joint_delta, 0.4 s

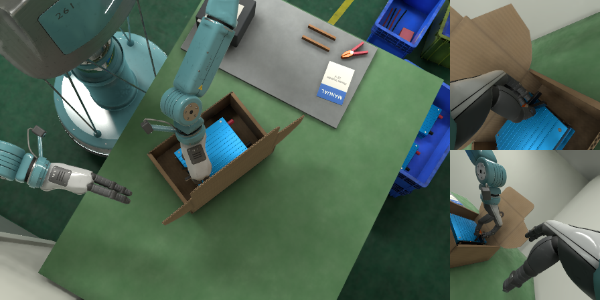R joints -19 43 8 135 41 -32 3, 423 -259 193, 53 22 -82, 75 33 57, 96, tips 15 -12 123, 21 105 124, 4 106 126. L joints 80 2 -104 73 44 -52 67, 523 -86 84, -1 0 -100, -90 44 0, 14, tips 15 -30 124, 21 -59 125, 4 -60 125. Torso joints 355. Base. Camera 729 -216 1408, -14 16 -98, 75 66 0

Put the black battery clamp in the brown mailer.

Rt500500500i500500500m500500500 L490496498487492508500486t502485496i499511496m500503499 B500500500
